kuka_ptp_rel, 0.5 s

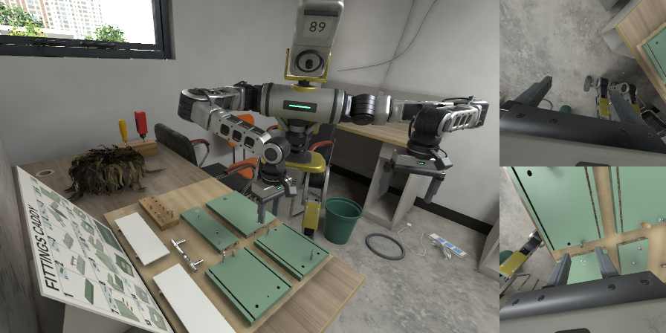R joints 93 19 -104 95 -87 77 22, 419 -32 93, -3 0 -100, 81 -59 -2, 47. L joints 129 81 -123 126 -82 91 -137, 330 330 190, 0 0 -100, 0 -100 0, 110. Torso joints 355. Base. Camera 1017 34 533, -88 -20 -43, -24 97 6

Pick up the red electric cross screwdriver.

R: PTP_REL {A1 0.26, A2 8.21, A3 3.06, A4 -0.35, A5 13.46, A6 6.99, A7 4.61}
R: GRIP(70.3)
L: PTP_REL {A1 0.02, A2 0.06, A3 0.01, A4 0.04, A5 -0.02, A6 0.02, A7 -0.01}
